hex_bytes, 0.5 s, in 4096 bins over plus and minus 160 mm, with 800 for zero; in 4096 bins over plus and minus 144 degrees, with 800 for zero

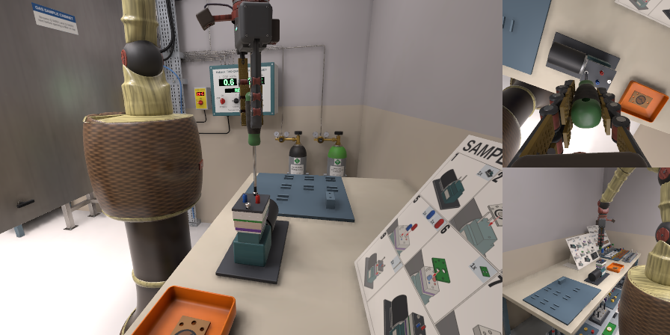R 4 39 488, 0 100 0, 18 0 -98, 30. Camera 336, -1 28 96, 100 3 0

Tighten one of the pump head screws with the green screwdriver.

80E7FE8017FB800B75FFF
